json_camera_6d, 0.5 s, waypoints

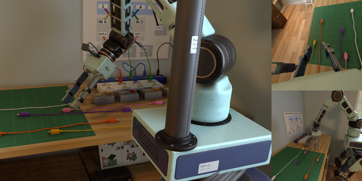R -215 33 1075, -58 79 -19, -63 -29 72, 46. Base. Camera 501, 6 -94 -34
{"arm": {"position": [-0.215, 0.033, 1.075], "rotation": [-0.509, -0.542, -0.668, -0.632, -0.292, 0.718], "gripper": 0.046}, "base": [0.000, 0.000, 0.000]}

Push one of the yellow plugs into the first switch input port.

{"arm": {"position": [-0.233, 0.070, 1.049], "rotation": [-0.557, -0.605, -0.568, -0.484, -0.320, 0.815], "gripper": 0.046}, "base": [0.000, 0.000, 0.000]}
